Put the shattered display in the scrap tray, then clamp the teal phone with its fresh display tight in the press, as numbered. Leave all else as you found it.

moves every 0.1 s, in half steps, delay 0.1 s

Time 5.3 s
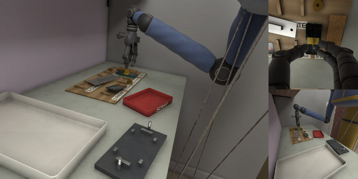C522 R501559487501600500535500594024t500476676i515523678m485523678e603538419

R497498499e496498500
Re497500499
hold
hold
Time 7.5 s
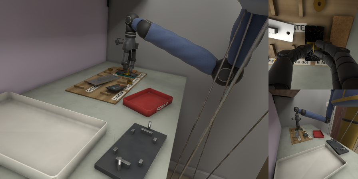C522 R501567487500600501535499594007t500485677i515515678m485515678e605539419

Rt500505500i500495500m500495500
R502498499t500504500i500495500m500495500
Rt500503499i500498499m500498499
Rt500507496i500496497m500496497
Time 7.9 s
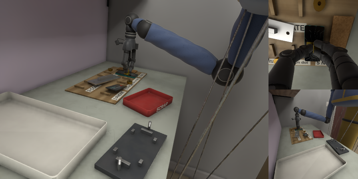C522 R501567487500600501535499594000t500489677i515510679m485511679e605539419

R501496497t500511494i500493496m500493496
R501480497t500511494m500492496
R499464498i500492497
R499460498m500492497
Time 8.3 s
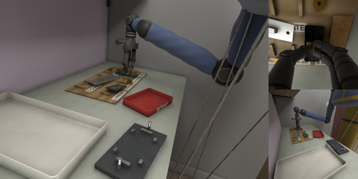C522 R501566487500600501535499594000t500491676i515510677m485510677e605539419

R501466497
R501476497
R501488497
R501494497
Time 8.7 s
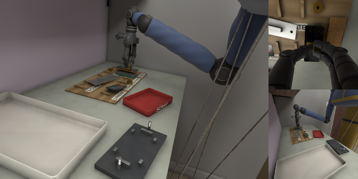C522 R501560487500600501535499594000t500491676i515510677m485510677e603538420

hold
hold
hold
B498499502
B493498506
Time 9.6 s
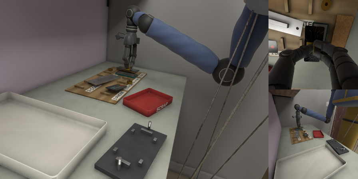C522 R502559480500600500530500595000t500491676i515510677m485510677e607538419

B454485539
B448483544
B444482548
B440480552
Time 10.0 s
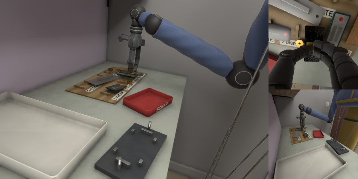C522 R508559462500600500519500598000t500491676i515510677m485510677e618538414

B437479554
B435478556
B432477558
B432477558
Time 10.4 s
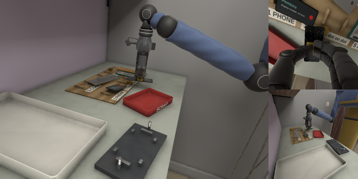C522 R519559439500600501502499600000t500491676i515510677m485510677e635538411

B434478557
B436478555
B438479552
B443481549
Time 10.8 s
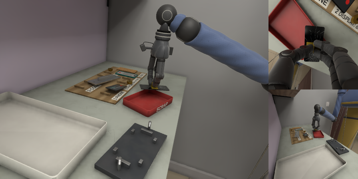C522 R535559418500600501485499599000t500491676i515510677m485510677e654538410

B448483545
B454485539
B459487534
B467490528
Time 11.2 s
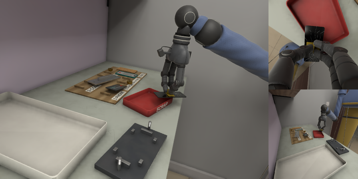C522 R549559404500600501473499596000t500491676i515510677m485510677e669538411

B475493521
B483495515
B491497507
hold
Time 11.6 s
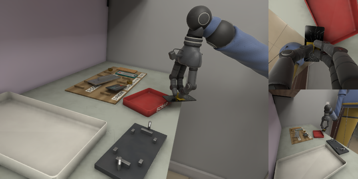C522 R556559398500600500467499594000t500491676i515510677m485510677e676538413

hold
hold
hold
R504494500500498500500t500510496i500491496
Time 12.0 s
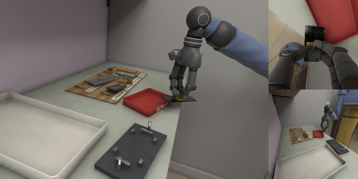C522 R555559399500600500467500594000t500491676i515510677m485510677e677538413

R496490500501490502500
R484488500501482502500
R463490501501474502500
R443494502502468503500
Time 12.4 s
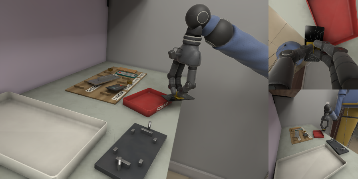C522 R553558399499600501458499591000t500491676i515510677m485510677e675538412

R427496502502464503500
R419496505502462503500
R424498506502464503500
R439500504503466505500
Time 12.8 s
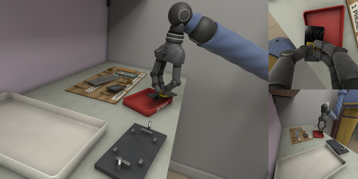C522 R536558400497600501435497576000t500491676i515510677m485510677e662536409

R465506500503470505500
R487510498502476503500
R501508497
R503502498501496502500
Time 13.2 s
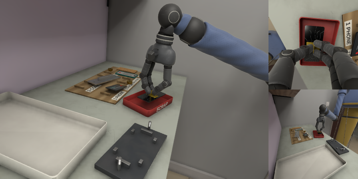C522 R529560401495600502421495562000t500491676i515510677m485510677e656534408

hold
R502498499
R502498499
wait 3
R503496498
hold
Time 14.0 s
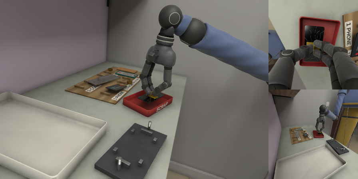C522 R529561401495600502421495561000t500491676i515510677m485510677e656534408

hold
hold
R500498500499500498500
R497500502499502494500
R495502503498502492500
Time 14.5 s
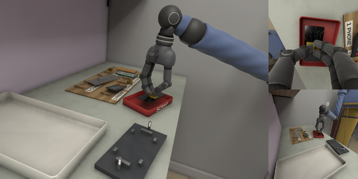C522 R529561401496600502421496561000t500491676i515510677m485510677e656534407

R495504503496502493500
R498506501
R502506499
R503508501
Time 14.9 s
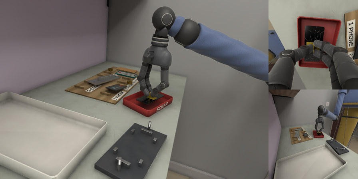C522 R528563401500600499422501562000t500491676i515510677m485510677e653533405

R503508501
R502508499
R501508497
R501506497
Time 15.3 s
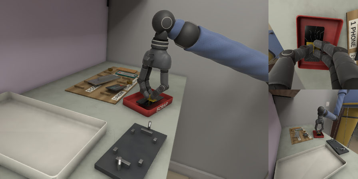C522 R528565402500600500422500562000t500491676i515510677m485510677e654533405

R502506499
R502508499
R503508498
R503508498
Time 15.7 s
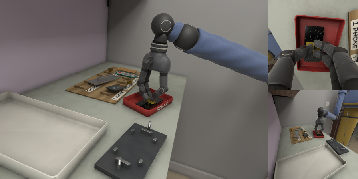C522 R528568402500600500422500562000t500491676i515510677m485510677e654533406

R502508499
R502508499
R502506499
R502508499
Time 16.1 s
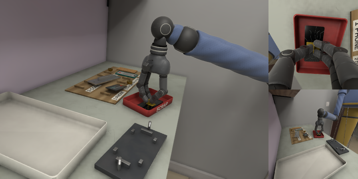C522 R528570402500600500422500562000t500491676i515510677m485510677e655533406

R503508498
R503496498
hold
hold
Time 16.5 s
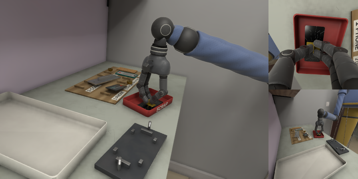C522 R528570402500600500422500562000t500491676i515510677m485510677e655533406

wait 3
Rt500507497i500494498m500495498
Rt500502499i500498499m500498499
Rt500499500i500501500m500501500
Rt500498500i500502500m500502500
Rt500497500i500503500m500503500
Rt500495500i500505500m500505500
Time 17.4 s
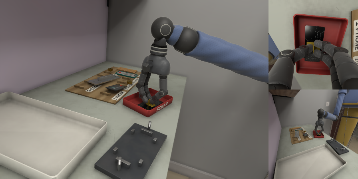C522 R528570402500600500422500562000t500489676i515511677m485512678e655533406

Rt500490500i500509500m500508500
Ri500506500
hold
Ri500502500
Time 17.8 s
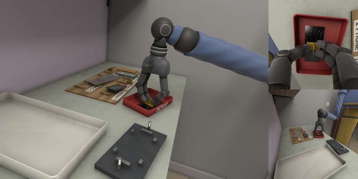C522 R528571402500600500422500562016t500480676i515519677m485519678e655533406

hold
R502494499
R502492499
R503486498
R503480498
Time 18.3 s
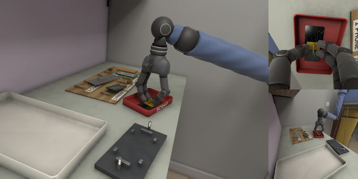C522 R528570402500600500422500562019t500479676i515520677m485520678e655533406

R502472499
R502468499
R502470499
R502476499
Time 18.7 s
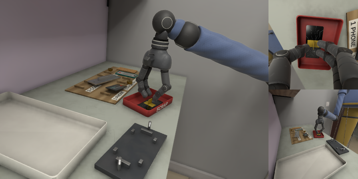C522 R528564402500600500422500562019t500479676i515520677m485520678e654533406

R502484499
hold
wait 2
Rt500495502i500504502m500505502
Rt500479506i500522506m500523506
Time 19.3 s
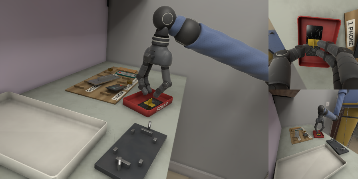C522 R528562402500600500422500562019t500479676i515520677m485520678e653533406

Rt500457507i500541506m500542506
Rt500442500i500558500m500558500
Rt500452495i500546496m500546496
Ri500532494m500532494
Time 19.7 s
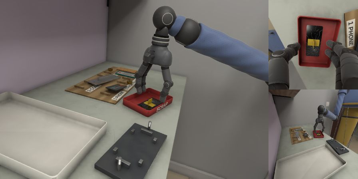C522 R528562402500600500422500562097t500439684i515558684m485559685e653533406

Rt500485495i500515496
hold
Rt500498499i500502499m500501499
R501490502500508500500t500509500i500492499m500491499
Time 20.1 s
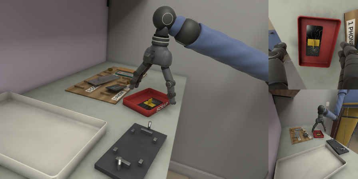C522 R528562402500600500422500562152t500408677i515589679m485590679e653533406

R498484508500518500500t500512500i500489499m500488499
R493484530500528500500t500512499i500489499m500490499
R486490558500534500500t500509499i500489499m500490499
R476494584500540500500t500507500i500488500m500488500
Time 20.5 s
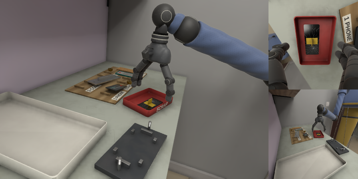C522 R527560405500600500430500572136t500420677i515579678m485578678e651532408

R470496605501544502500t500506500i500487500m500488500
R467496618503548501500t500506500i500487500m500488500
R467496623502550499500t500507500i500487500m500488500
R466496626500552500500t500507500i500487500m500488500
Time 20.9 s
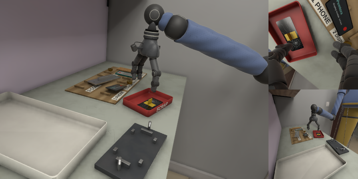C522 R521560427500600500457500590113t500428677i515564678m485565678e645530418

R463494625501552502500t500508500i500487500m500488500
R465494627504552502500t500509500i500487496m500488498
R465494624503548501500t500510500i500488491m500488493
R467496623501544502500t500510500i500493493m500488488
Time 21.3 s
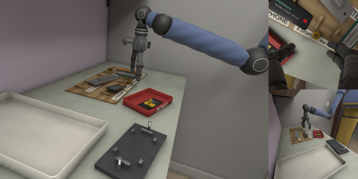C522 R512560454501600500495500600089t500437677i515548677m485550678e636525430

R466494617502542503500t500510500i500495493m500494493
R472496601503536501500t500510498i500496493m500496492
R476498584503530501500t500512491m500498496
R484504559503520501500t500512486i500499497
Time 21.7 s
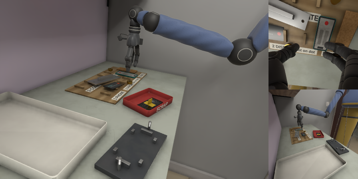C522 R505560480501600499526500597066t500450676i515538667m485539667e626518441

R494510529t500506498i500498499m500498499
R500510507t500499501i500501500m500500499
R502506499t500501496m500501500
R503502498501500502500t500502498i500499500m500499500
